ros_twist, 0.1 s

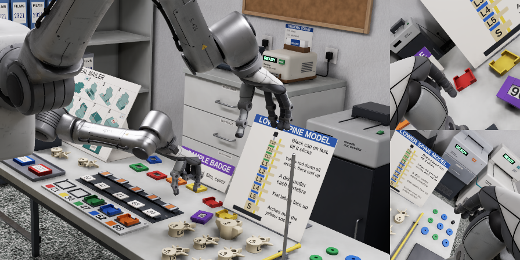R 487 -427 400, 0 0 -100, 100 0 0, 104, tips 9 -10 133, 25 112 135, 7 113 135, -11 113 131. L 674 21 61, -1 0 -100, -100 5 1, 32, tips 13 -17 134, 16 -84 136, 7 -47 80, -11 -43 71. Base. Camera -470 -1332 782, 62 73 -29, 77 -64 5

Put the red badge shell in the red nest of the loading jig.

right_twist: {linear: {x: 0.000, y: 0.000, z: 0.000}, angular: {x: 0.00, y: 0.00, z: 0.00}}
right_gripper: {position: 0.104}
right_thumb: {thumb_x: 0.000, thumb_y: 0.000, thumb_z: 0.000}
right_index: {index_x: 0.000, index_y: 0.000, index_z: 0.000}
right_middle: {middle_x: 0.000, middle_y: 0.000, middle_z: 0.000}
right_ring: {ring_x: 0.000, ring_y: 0.000, ring_z: 0.000}
left_twist: {linear: {x: 0.199, y: -0.013, z: -0.007}, angular: {x: -0.01, y: -0.03, z: -0.12}}
left_gripper: {position: 0.033}
left_thumb: {thumb_x: 0.000, thumb_y: 0.000, thumb_z: 0.000}
left_index: {index_x: 0.000, index_y: 0.000, index_z: 0.000}
left_middle: {middle_x: 0.000, middle_y: 0.000, middle_z: 0.000}
left_ring: {ring_x: 0.000, ring_y: 0.000, ring_z: 0.000}
cmd_vel: {linear: {x: 0.000, y: 0.000}, angular: {z: 0.00}}
